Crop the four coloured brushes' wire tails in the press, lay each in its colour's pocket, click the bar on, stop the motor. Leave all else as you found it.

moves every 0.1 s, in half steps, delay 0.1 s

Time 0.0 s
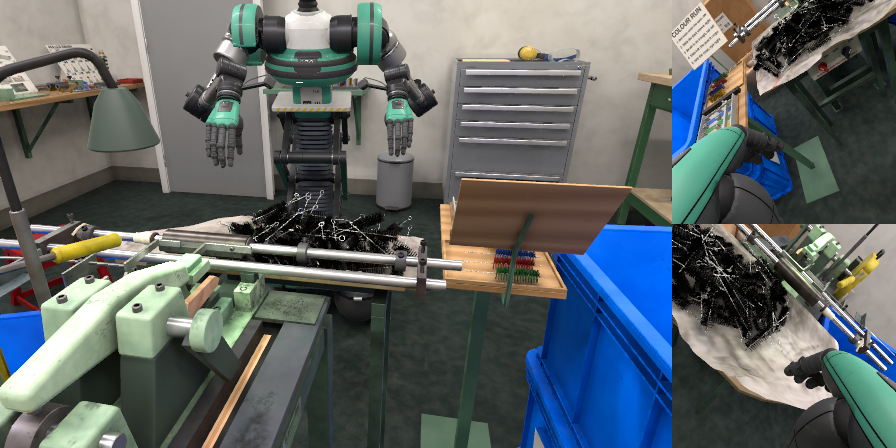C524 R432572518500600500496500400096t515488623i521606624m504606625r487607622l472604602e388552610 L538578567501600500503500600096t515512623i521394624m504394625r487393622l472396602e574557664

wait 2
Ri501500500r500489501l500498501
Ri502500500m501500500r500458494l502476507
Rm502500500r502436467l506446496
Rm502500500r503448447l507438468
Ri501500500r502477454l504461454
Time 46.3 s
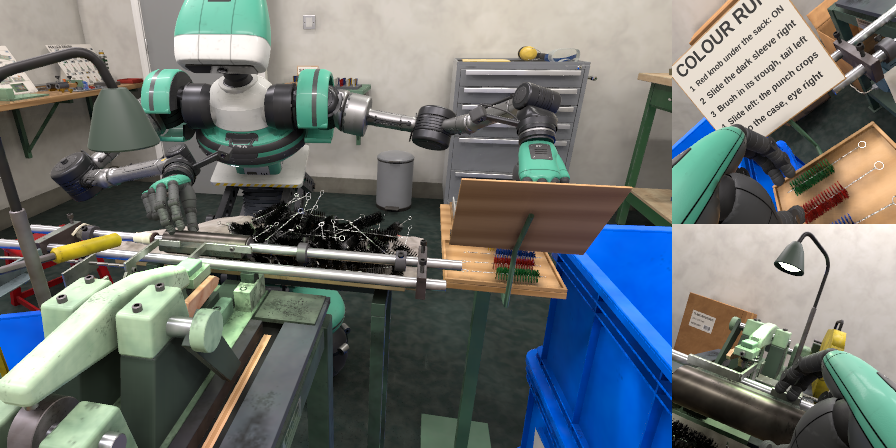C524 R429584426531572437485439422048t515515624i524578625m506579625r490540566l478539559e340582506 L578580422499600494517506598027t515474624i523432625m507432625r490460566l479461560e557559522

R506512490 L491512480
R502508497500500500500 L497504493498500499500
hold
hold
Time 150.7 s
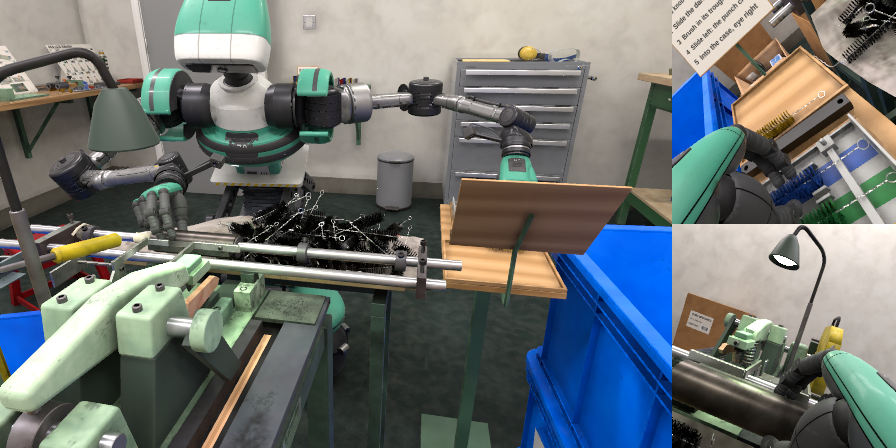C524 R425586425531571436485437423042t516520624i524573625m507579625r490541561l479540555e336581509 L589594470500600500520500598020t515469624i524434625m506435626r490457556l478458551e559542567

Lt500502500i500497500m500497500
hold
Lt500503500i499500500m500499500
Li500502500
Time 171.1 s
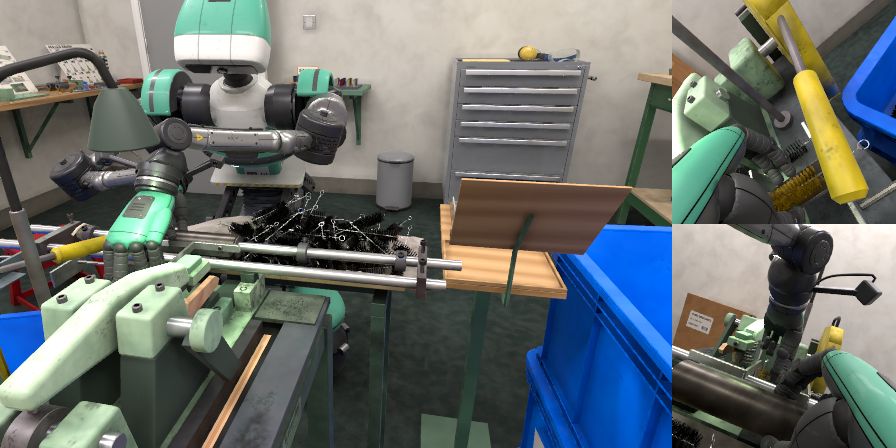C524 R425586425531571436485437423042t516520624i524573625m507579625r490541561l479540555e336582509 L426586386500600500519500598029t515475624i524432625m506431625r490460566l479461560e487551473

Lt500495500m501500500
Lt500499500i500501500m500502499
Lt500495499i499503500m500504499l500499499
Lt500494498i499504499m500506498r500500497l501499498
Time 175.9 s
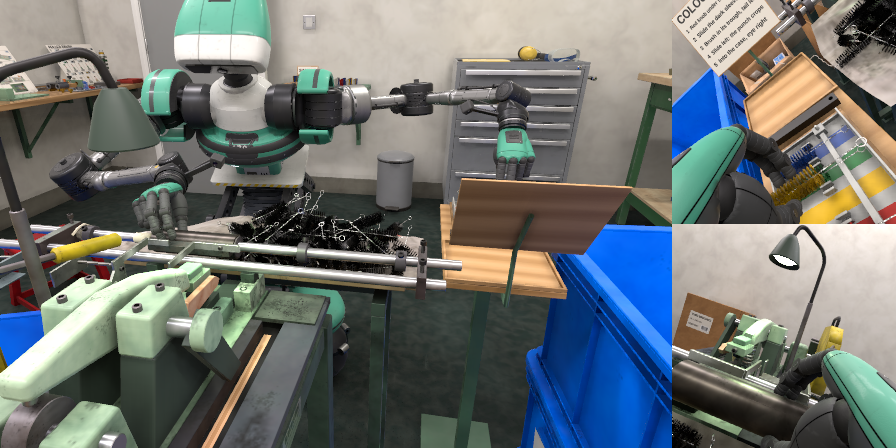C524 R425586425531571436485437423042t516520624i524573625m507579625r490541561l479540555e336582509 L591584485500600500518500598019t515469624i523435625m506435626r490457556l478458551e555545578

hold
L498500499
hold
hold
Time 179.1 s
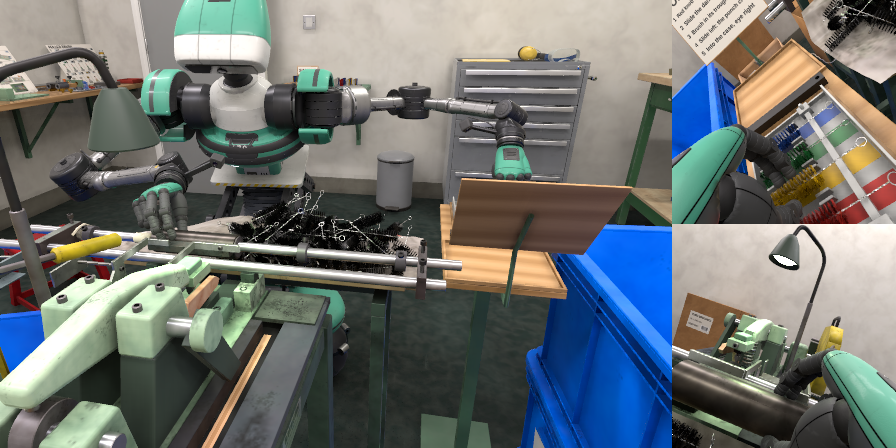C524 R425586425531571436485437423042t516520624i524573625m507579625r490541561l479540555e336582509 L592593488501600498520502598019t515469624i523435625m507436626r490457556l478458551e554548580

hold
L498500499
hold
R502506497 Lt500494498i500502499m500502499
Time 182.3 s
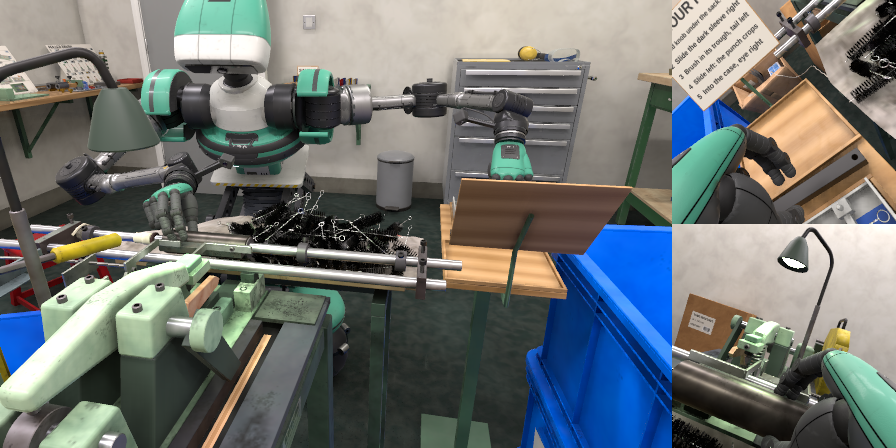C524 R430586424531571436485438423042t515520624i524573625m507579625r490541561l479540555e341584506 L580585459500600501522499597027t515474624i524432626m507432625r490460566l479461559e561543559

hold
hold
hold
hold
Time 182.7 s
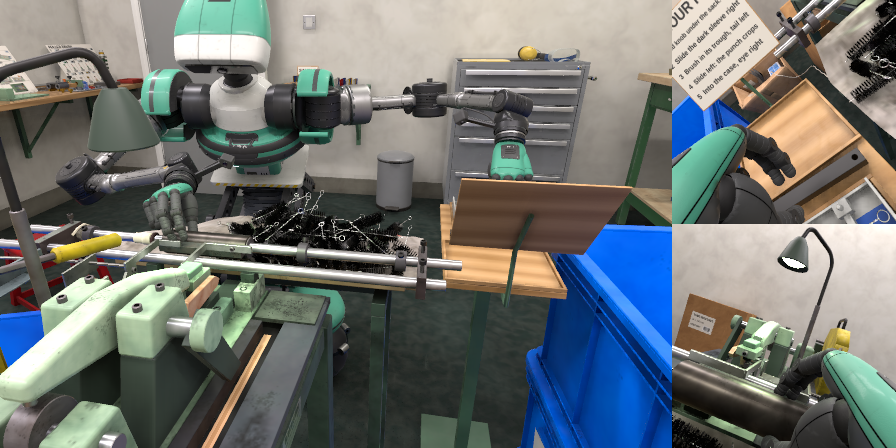C524 R430586424531571436485438423042t515520624i524573625m507579625r490541561l479540555e341584506 L580585459500600501522499597027t515474624i524432626m507432625r490460566l479461559e561543559

hold
hold
hold
hold
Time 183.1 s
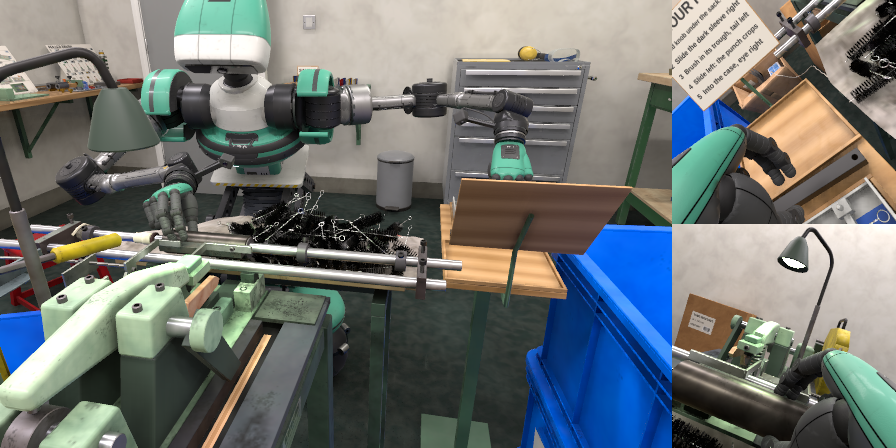C524 R430586424531571436485438423042t515520624i524573625m507579625r490541561l479540555e341584506 L580585459500600501522499597027t515474624i524432626m507432625r490460566l479461559e561543559

hold
hold
hold
hold
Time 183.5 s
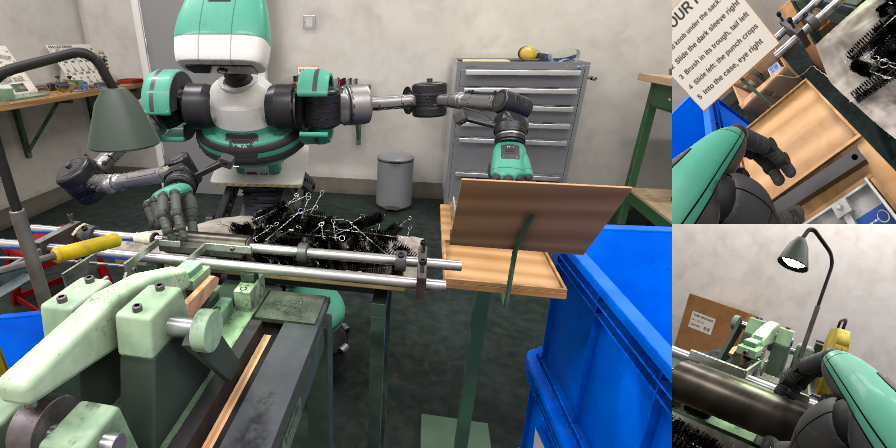C524 R430586424531571436485438423042t515520624i524573625m507579625r490541561l479540555e341584506 L580585459500600501522499597027t515474624i524432626m507432625r490460566l479461559e561543559

hold
hold
hold
L500520488498500499500i500502500m500502500
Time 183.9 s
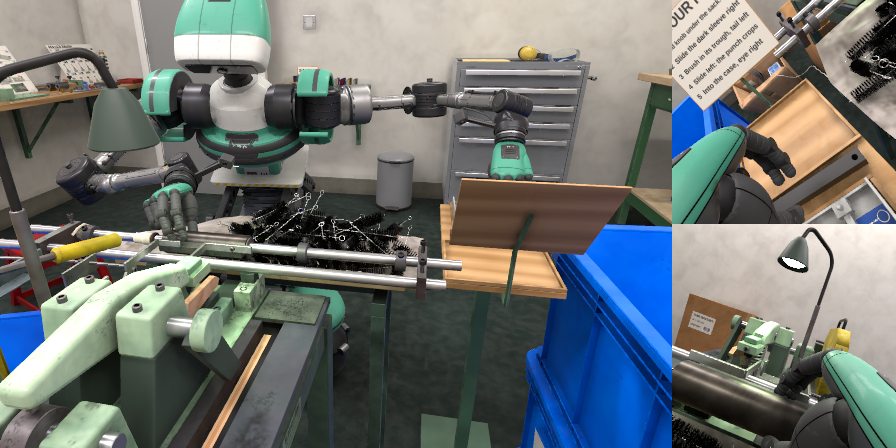C524 R430586424531571436485438423042t515520624i524573625m507579625r490541561l479540555e341584506 L580585459500600501522499597027t515474624i524432626m507432625r490460566l479461559e561543559

L498538480498498499500t500499500
L497546482t501494499i500504499m499503499r500500499l500500499
L499540490t500499500i500501500m500501500r500500501l500500501
L501534498498500499500t500496499i500503499m500503499r500500499l500500499e500508500
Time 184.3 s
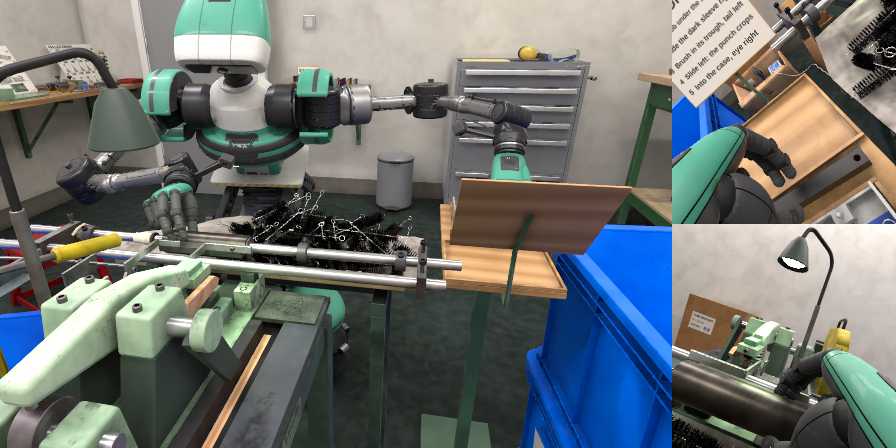C524 R430586424531571436485438423042t515520624i524573625m507579625r490541561l479540555e341584506 L579592455500600501522499598022t515471624i524435625m506434625r490460565l479461559e561543557

L501524505t500501500i500500501m500500501r500500501l500500501e499508509
L500514504t500498500i500501500m500501500r500500499
Lt500495499i500503499m500503499r500500498l500500499
Lt500502501i500499500m500499500r499500500l501500500
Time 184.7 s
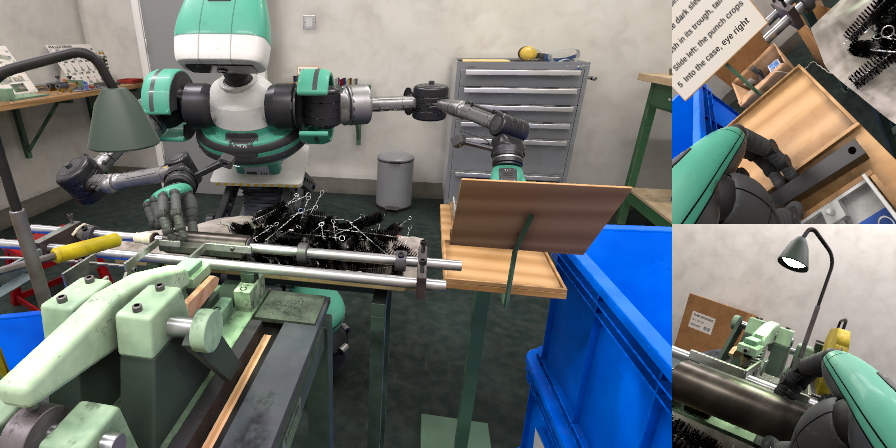C524 R430586424531571436485438423042t515520624i524573625m507579625r490541561l479540555e341583506 L580596456500600499521500598019t515469623i524436626m506435625r490460566l479461560e561544558

Lr500500501l501500500
Lt499505502l500500501
hold
Lt499505501
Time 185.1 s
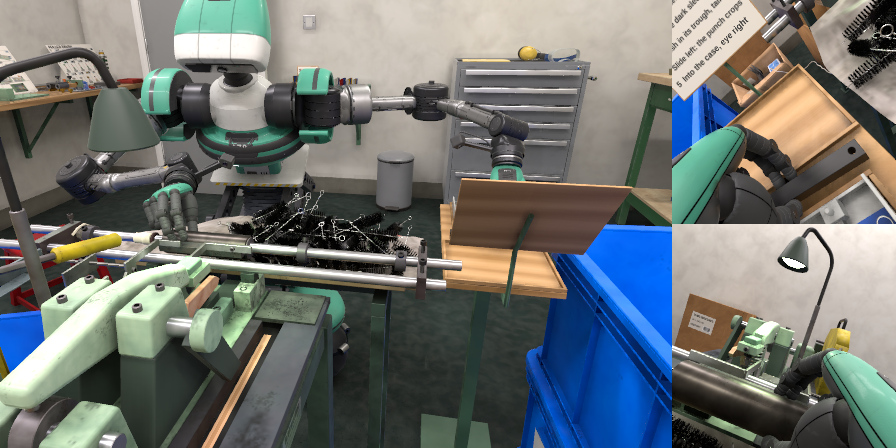C524 R430586424531571436485438423042t515520624i524573625m507579625r490541561l479540555e341583506 L579596456500600500522500598019t515469624i524435625m506435625r490460566l479461560e561544558

Lt499506501
Lm500498501
Lt499507501
hold
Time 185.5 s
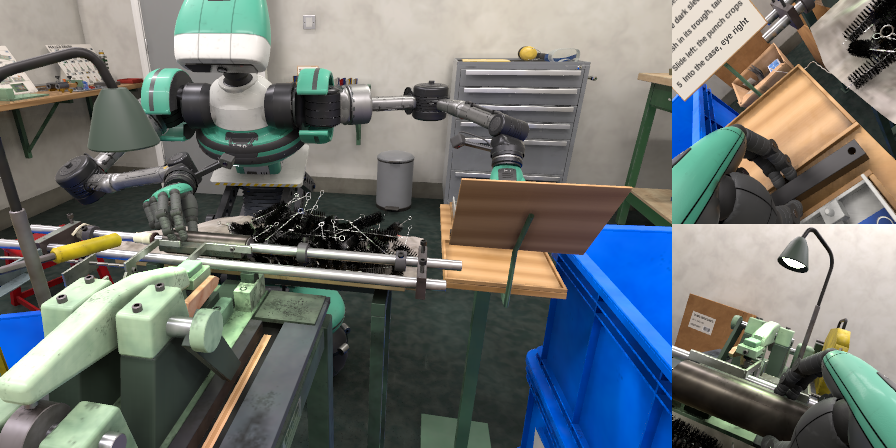C524 R430586424531571436485438423042t515520624i524573625m507579625r490541561l479540555e341583506 L579596456500600500522500598019t515469624i524435625m506435625r490460566l479461560e561544558

Lt499508501
Lt500501500i500502500m500501500
Lt501488497i499507498m500506498r500500499l500500499
Lt503475491i498513496m499512495r500500497l501500497
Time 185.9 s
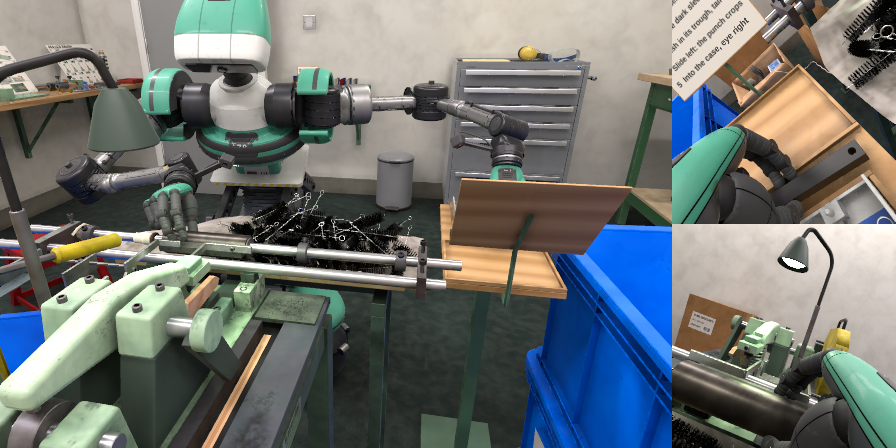C524 R430586424531571436485438423042t515520624i524573625m507579625r490541561l479540555e341583506 L579596456500600500521500598018t515469624i524436625m506436625r490460566l479461560e561544558

Lt504466484i498517493m499516492
L500488500t504469485r500500497
L502468504i498517494m499516493r500500497l501500497
L501450510500502500500t503471486
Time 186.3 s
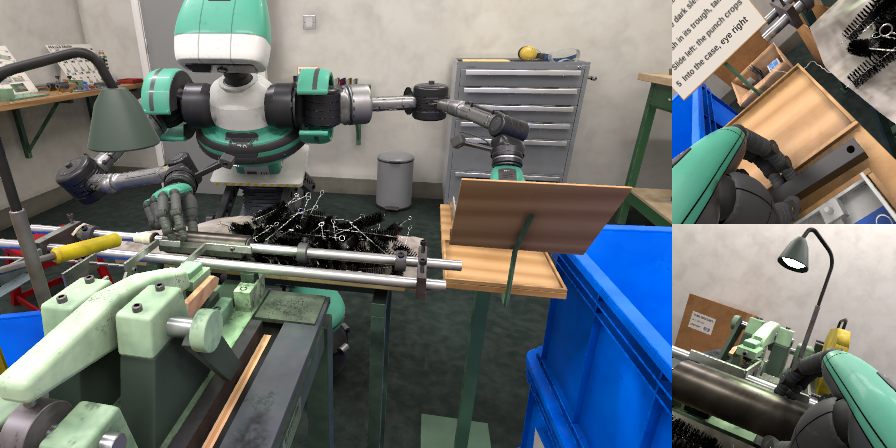C524 R430586424531571436485438423042t515520624i524573625m507579625r490541561l479540555e341583506 L580596456500600500522500598012t515465623i524438625m506438624r490460563l479461557e561544558

L501438514500506500500t503472487i497516494m500515493r500500497
L501446517500514500500t503475489i497515494m500513494r500500497l500500498
L500464519502526501500t502479491i498513495m500512495l500500498
L499480518502534501500t502481493i498511496m499510496r499499497
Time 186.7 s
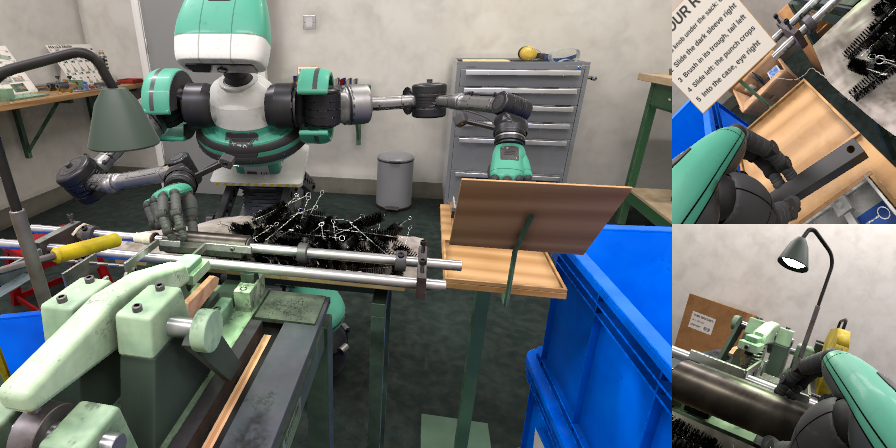C524 R430586424531571436485438423042t515520624i524573625m507579625r490541561l479540555e341583506 L580584459501600499527501596012t515465623i523438625m506438625r491460560l479461554e561544560

L497486517500538500500t501483493m500509496l500499498
L498488520500538500500t501483494i499510497
L498488520502536501500r500499499l500499499
L498488520502536501500t502480493i499511496m500510496r500498499l500499499
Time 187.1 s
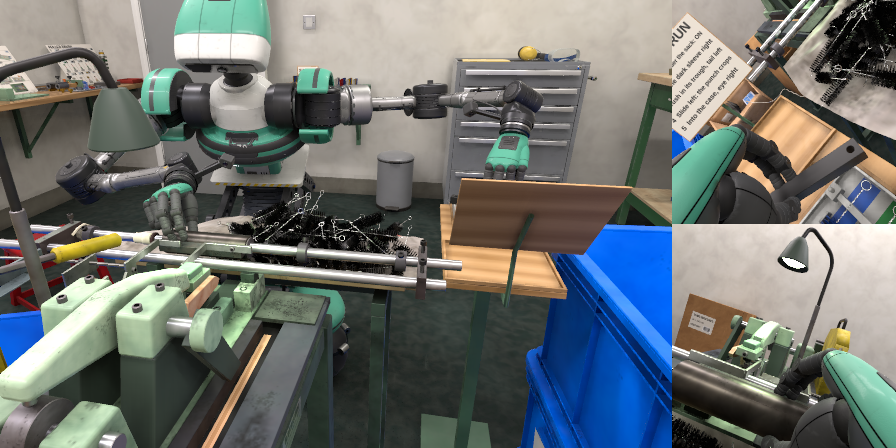C524 R430586424531571436485438423042t515520624i524573625m507579625r490541561l479540555e341583506 L579580464501600499554500584013t515466623i523438625m506438625r490459557l479460552e561544557

L498486520502536501500t502479492
L498486520502536501500m499510496l500499500
L496488519502538501500l500499500
L498492520500538500500
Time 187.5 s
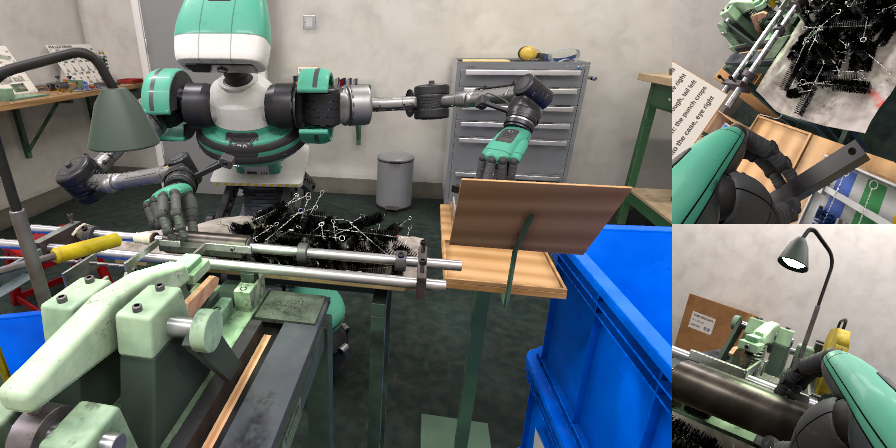C524 R430586424531571436485438423042t515520624i524573625m507579625r490541561l479540555e341583506 L579578469500600500574500567013t515466623i523439625m506438625r490458556l478459551e562544553

L497496521500536500500
L498500522502536501500e500508484
L498504522503536499500
L498508522503536499500
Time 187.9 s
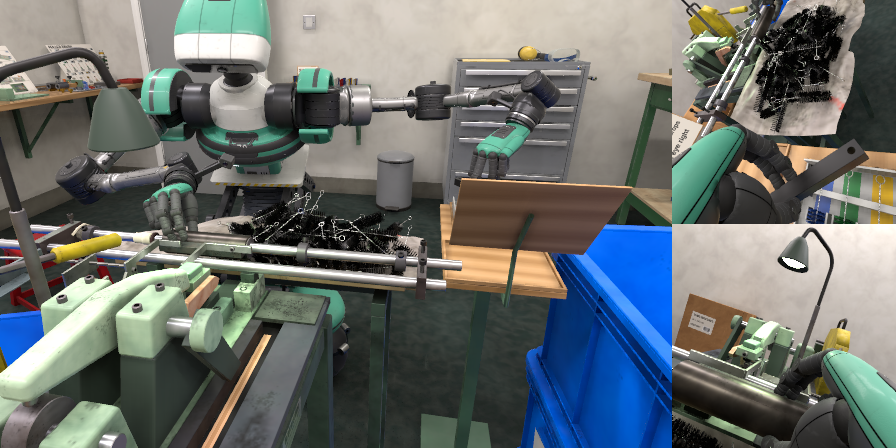C524 R430586424531571436485438423042t515520624i524573625m507580625r490541561l479540555e341584506 L578577473500600499588500547013t515466623i523438625m506438625r490457556l478458551e562544551

L497508524502536501500
L497508524500538500500
L497508524500538500500
L498508522502536501500
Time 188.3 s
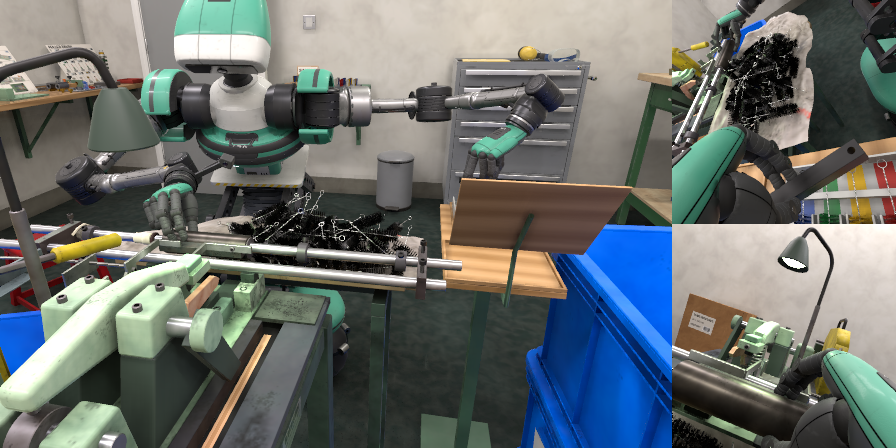C524 R430586424531571436485438423042t515520624i524573625m507580625r490541561l479540555e341584506 L577579479500600499598500518013t515466623i523438625m506438625r490457556l478458551e562545549

L498508522502536501500
L498508522500536500500
L498510522500534500500e499488502
L499520518502526501500e499482502
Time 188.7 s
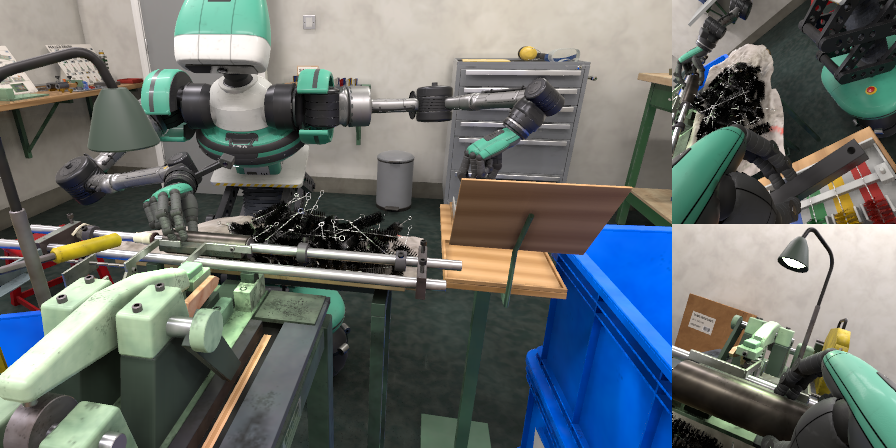C524 R430586424531571436485438423042t515520624i524573625m507580625r490541561l479540555e341584506 L577580483500600499600500494013t515466623i523438625m506438625r490457556l478458551e562545548

L498534511503514499500
L499534502
hold
L500502500
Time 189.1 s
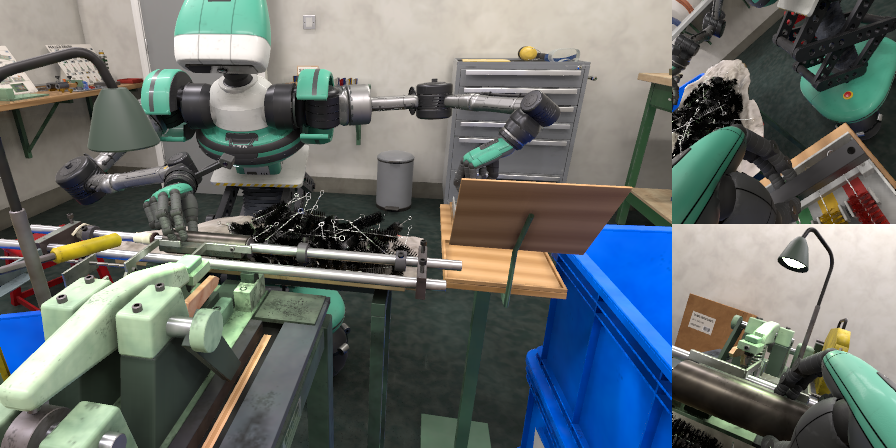C524 R430586424531571436485438423042t515520624i524573625m507580625r490541561l479540555e341584506 L577587486501600500598500482013t515466623i523438625m506438625r490457556l478458551e562542549

hold
hold
hold
hold
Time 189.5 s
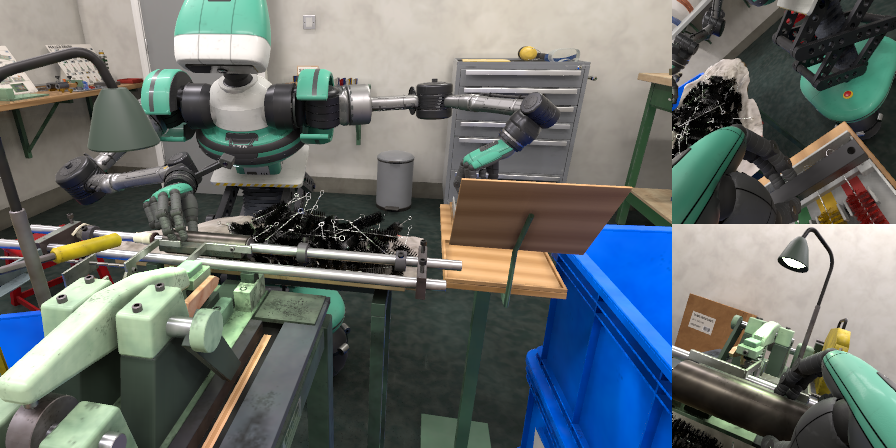C524 R430586424531571436485438423042t515520624i524573625m507580625r490541561l479540555e341584506 L577586486500600500598500482013t515466623i523438625m506438625r490457556l478458551e562542549

hold
hold
hold
hold
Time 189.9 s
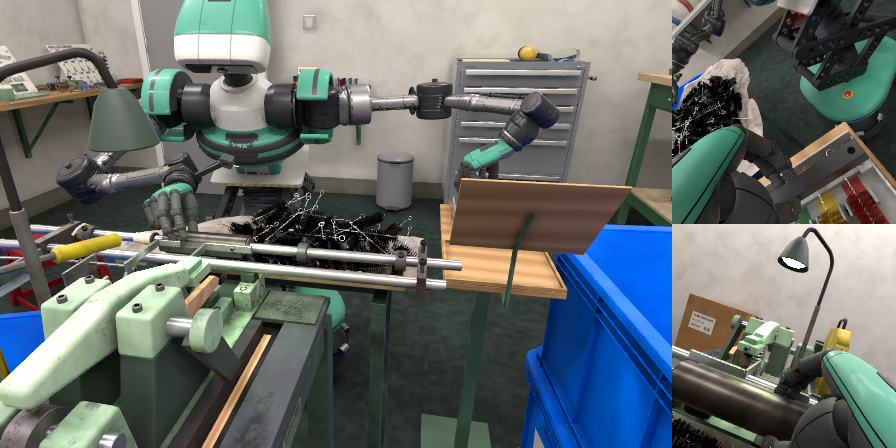C524 R430586424531571436485438423042t515520624i524573625m507580625r490541561l479540555e341584506 L577586486500600500598500482013t515466623i523438625m506438625r490457556l478458551e562542549

hold
hold
hold
hold
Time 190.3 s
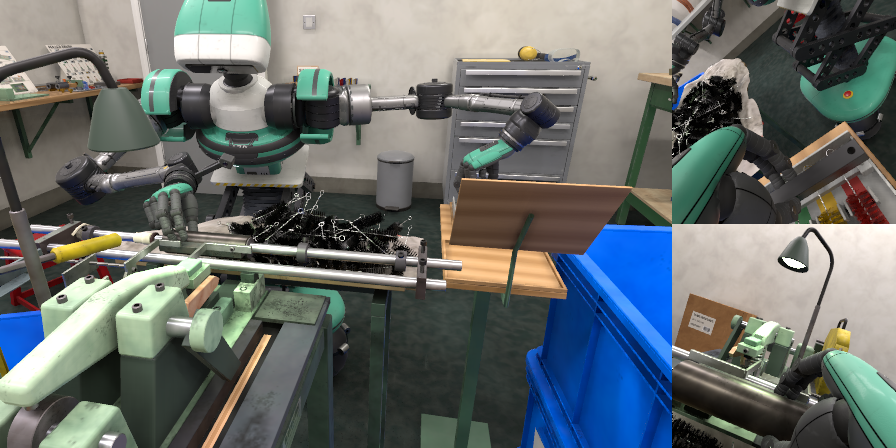C524 R430586424531571436485438423042t515520624i524573625m507580625r490541561l479540555e341584506 L577586486500600500598500482013t515466623i523438625m506438625r490457556l478458551e562542549

hold
hold
hold
hold
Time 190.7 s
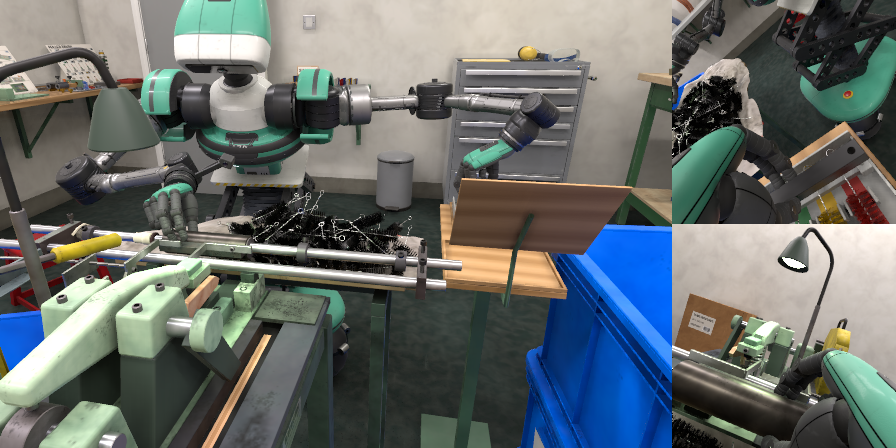C524 R430586424531571436485438423042t515520624i524573625m507580625r490541561l479540555e341584506 L577586486500600500598500482013t515466623i523438625m506438625r490457556l478458551e562542549

hold
hold
hold
L498508499497500501500
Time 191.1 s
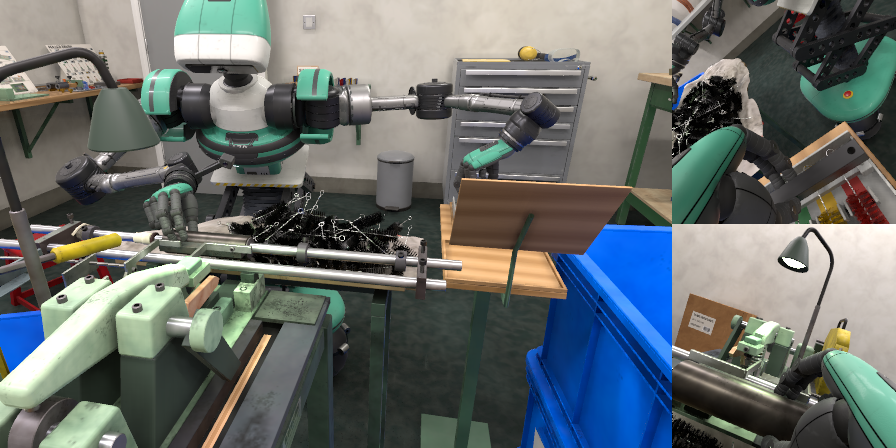C524 R430586424531571436485438423042t515520624i524573625m507580625r490541561l479540555e341584506 L577586486500600500598500482013t515466623i523438625m506438625r490457556l478458551e562542549

L497516501
L499518502497500501500
L502514501
L500512500
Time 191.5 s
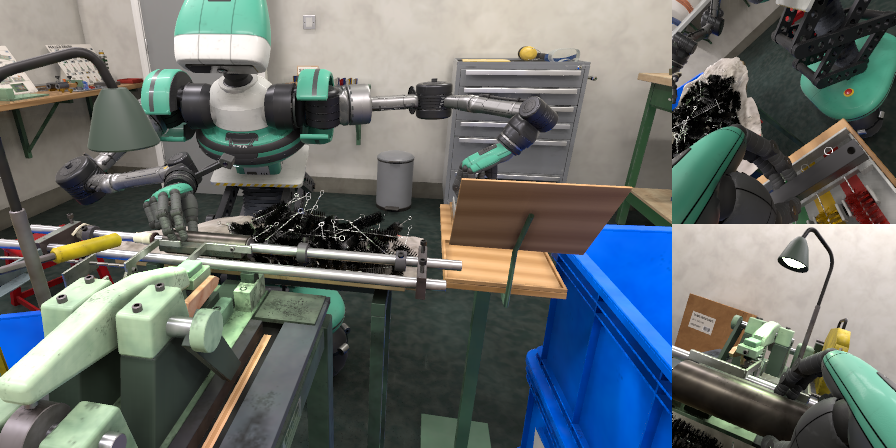C524 R430586424531571436485438423042t515520624i524573625m507580625r490541561l479540555e341584506 L577589486500600498598500482013t515466623i523438625m506438625r490457556l478458551e562542550

L500512500
hold
hold
hold
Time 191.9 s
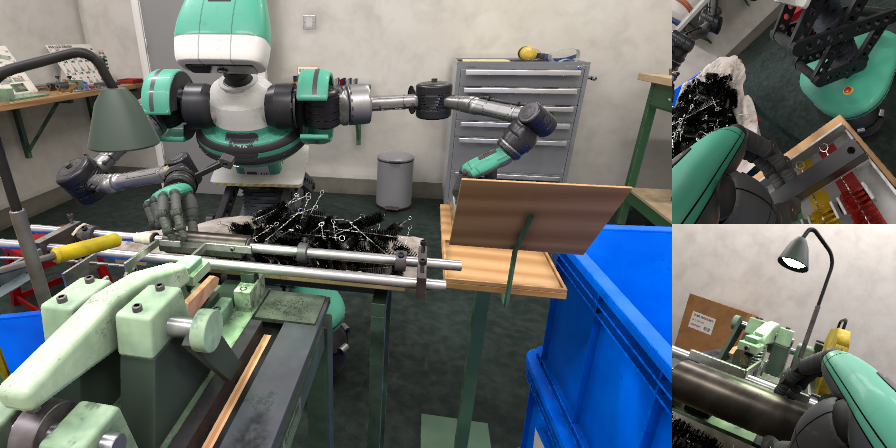C524 R430586424531571436485438423042t515520624i524573625m507580625r490541561l479540555e341584506 L577591486500600498598500482013t515466623i523438625m506438625r490457556l478458551e562542550

hold
hold
L498504499t503471487i498515495m499514494
L498508499t504469485i498516494m499515493
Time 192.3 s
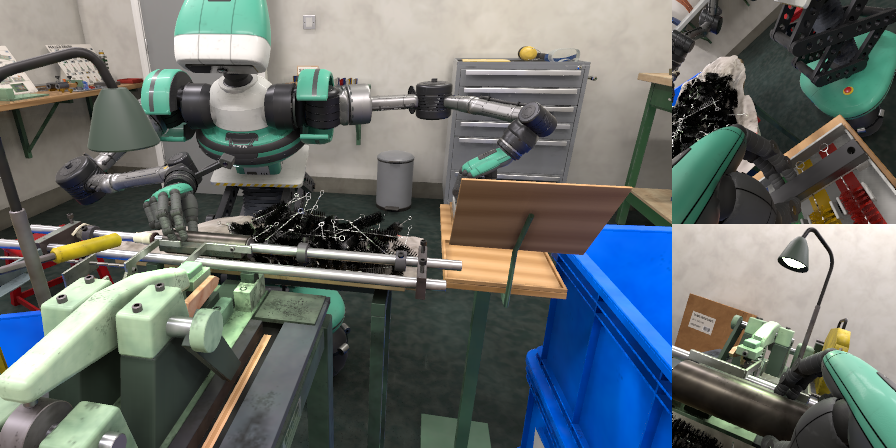C524 R430586424531571436485438423042t515520624i524573625m507580625r490541561l479540555e341584506 L577591486500600498598500482013t515466623i523438625m506438625r490457556l478458551e562542550

L499512497t504468485i497517494m500516493
L501516498
L501516498
L501516498
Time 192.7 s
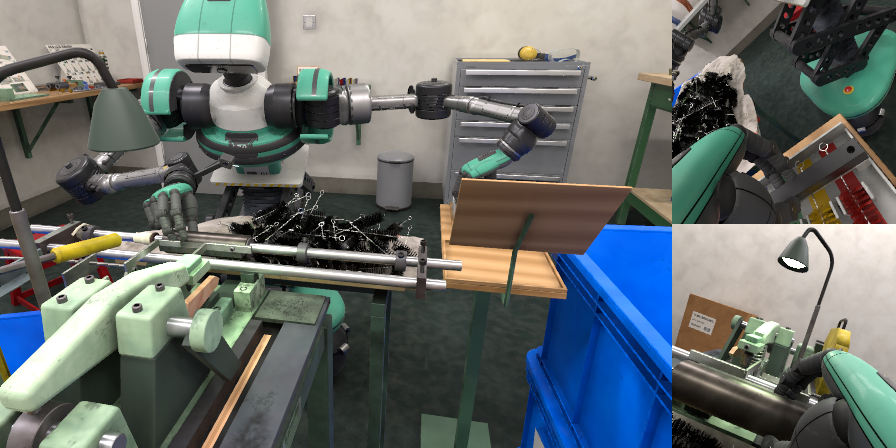C524 R430586424531571436485438423042t515520624i524574625m507580625r490541561l479540555e341584506 L577592486500600498598500482012t515465623i522439625m507439624r490457556l478458551e562542550

L500516500
hold
L500518500
hold
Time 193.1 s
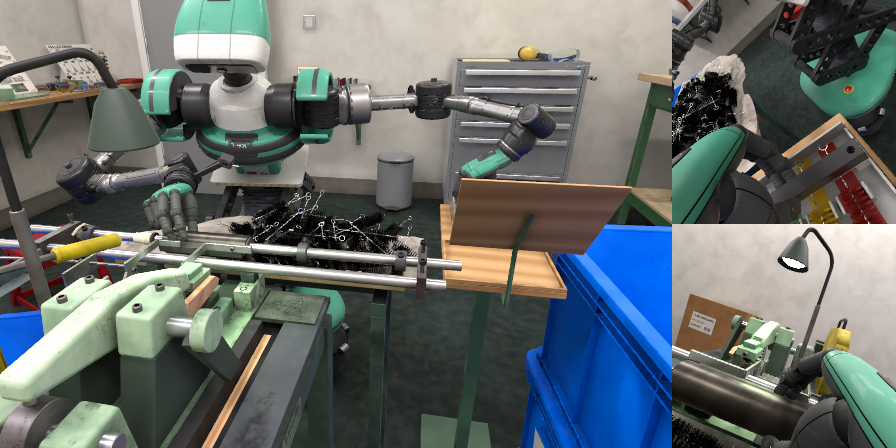C524 R430586424531571436485438423042t516520624i524574625m507580625r490541561l479540555e341584506 L577592486500600498598499482012t515466623i522439625m507439624r490457556l478458551e562542550

hold
L501518498
hold
hold
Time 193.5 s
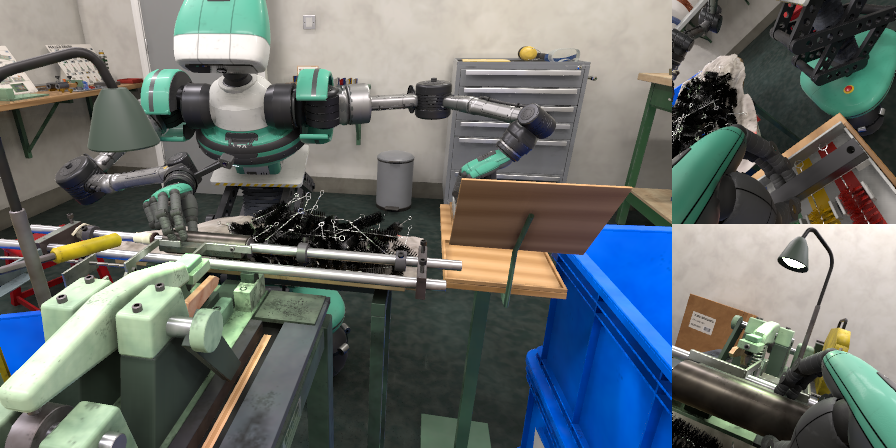C524 R430586424531571436485438423042t516520624i524574625m507580625r490541561l479540555e341584506 L577592486500600498598499483012t515466623i522439625m507439624r490457556l478458551e562542550

hold
hold
hold
hold
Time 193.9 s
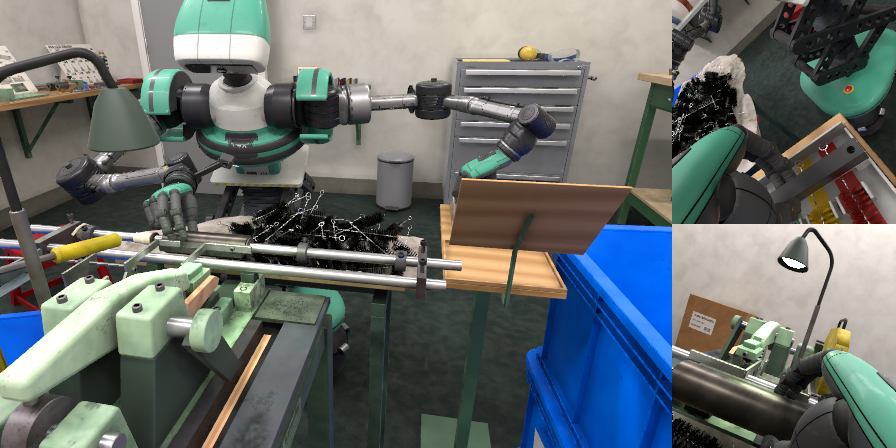C524 R430586424531571436485438423042t516520624i524574625m507580625r490541561l479540555e341584506 L577592486500600498598499482012t515466623i522439625m507439624r490457556l478458551e562542550

hold
L501504498
hold
L499500497
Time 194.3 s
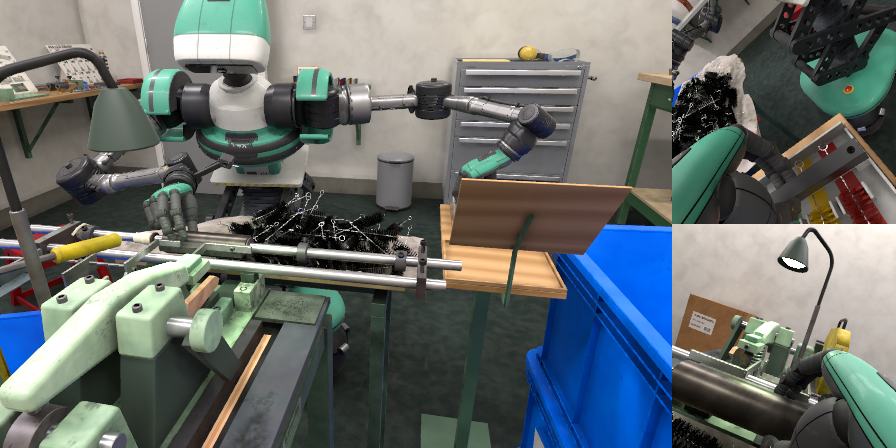C524 R430586424531571436485438423042t516520624i524574625m507580625r490541561l479540555e341584506 L577592486500600498598500482012t515466623i522439625m508439625r490457556l478458551e562542550

L498496499
L500496500
L500496500
hold
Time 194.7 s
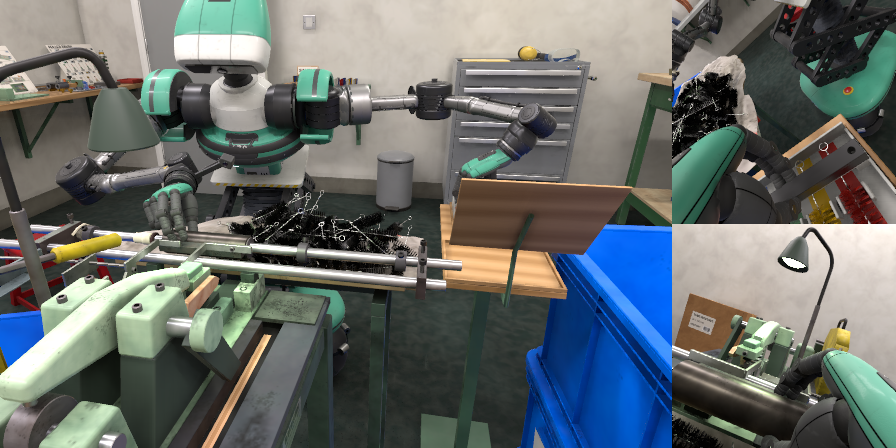C524 R430586424531571436485438423042t515520624i524574625m507580625r490541561l479540555e341584506 L577592486500600498598500482012t515466624i522439625m508439625r490457556l478458551e562542550

hold
hold
hold
hold
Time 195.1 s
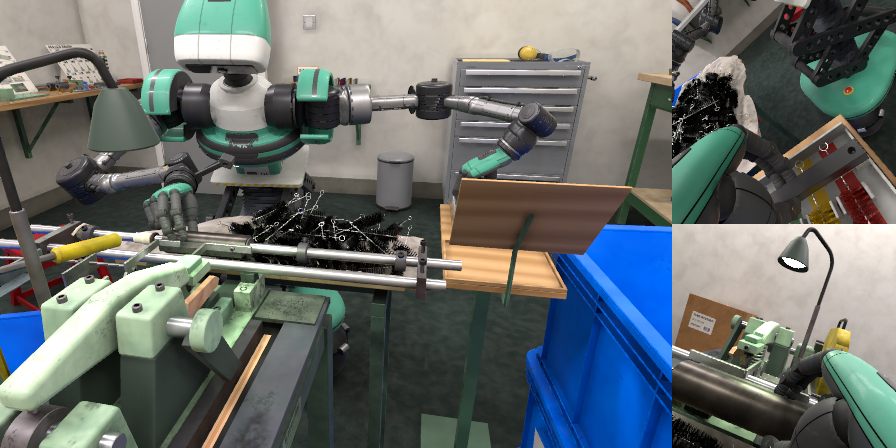C524 R430586424531571436485438423042t515520624i524574625m507580625r490541561l479540555e341584506 L577591486500600498598500482012t515466624i522439625m508439625r490457556l478458551e562542550

hold
hold
hold
hold
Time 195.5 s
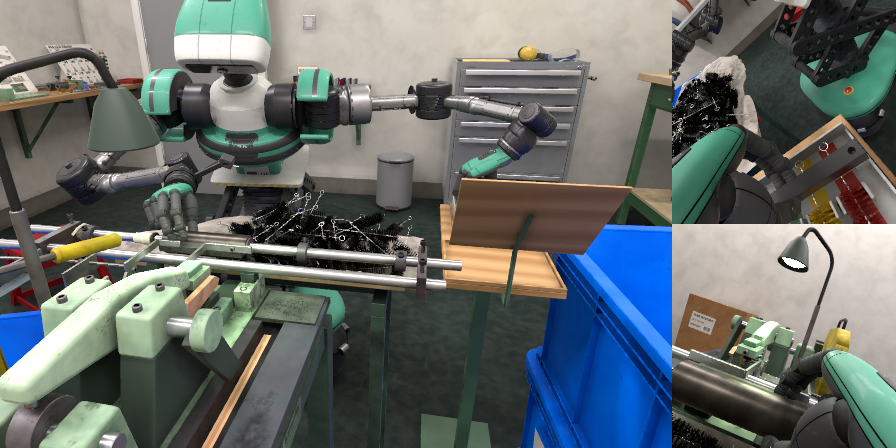C524 R430586424531571436485438423042t515520624i524574625m507580625r490541561l479540555e341584506 L577591486500600498598500482012t515466624i522439625m508439625r490457556l478458551e562542550

hold
hold
hold
hold
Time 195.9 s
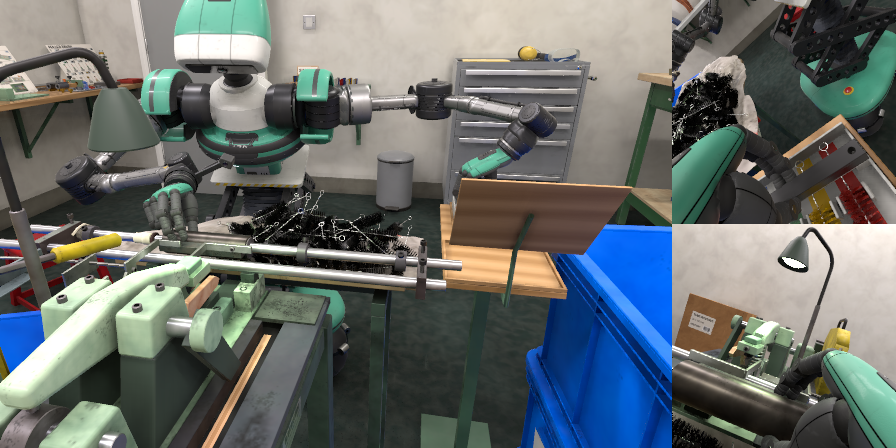C524 R430586424531571436485438423042t515520624i524574625m507580625r490541561l479540555e341584506 L577591486500600498598500482012t515466624i522439625m508439625r490457556l478458551e562542550

hold
R500500500500500500500
hold
hold
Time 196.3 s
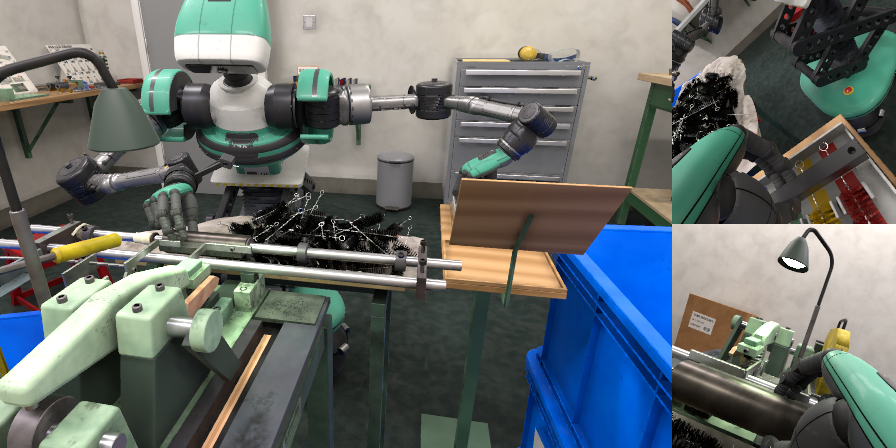C524 R430586424531570436485437424042t515520624i524574625m507580625r490541561l479540555e341584506 L577592486500600498598500482012t515466624i522439625m508439625r490457556l478458551e562542550

Rt500508499i500496500m500495500r500500499l500500499
Rt500507500m500496500 Lt503473489i499514495m498513494
Rt500503500i500499500m500499500 L500500500t501489497i500505498m499505498
R498500499t500499500i500501500m500501500r500500501l500500501 Lt500501500i500499500m500499500
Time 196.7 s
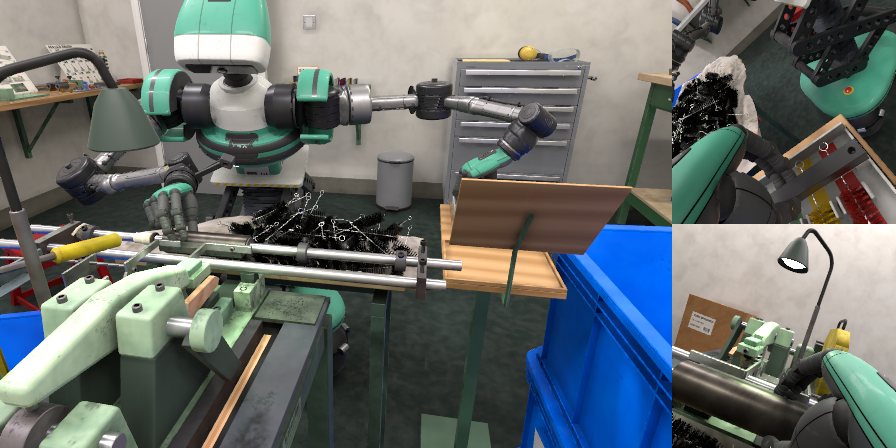C524 R430585424531570436485437424041t515520624i524573625m507579625r490541560l478540554e341584506 L577591486500600498598500482012t515466624i523439625m507439625r490457556l478458551e562542550

R495492509503500499500i500502500m500502500r500500501 L500484500t500501500
R489478519t500498500i500502500m500502500 L500460500t500501500i499498500m501498500
R490460529505500499500m500501500 L500438500t500501500i499498500m500498500
R495446532508498498500t500497500i500503500m500499500r500500502l500500501 L499430502t500504500i500496500m500496500r500501502l500501501e500486493
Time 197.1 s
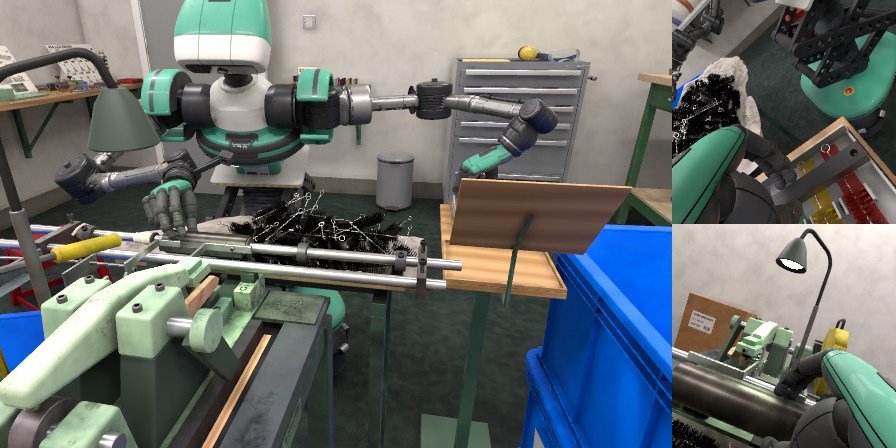C524 R429583426531571437484438423044t515519624i524575625m507581625r490541561l478540555e340583507 L577588485500600498598500482016t515468624i523437625m507437625r490457556l478458551e562542550

R500438528509498496500m500497500l501499502e495472485 L501434503500498500500t500505500i501497500m499497500r500503503l500500503e498468496
R504438525512498496500r500499503l501499503e500470481 L502440501r500502506l500501503e495452497
R506436525513498494500t500499500r500500502e505470480 L500442500r500501504l501502506e492442493
R506444522513496494500r500500502l500500502 L500448500r500500503e490442489
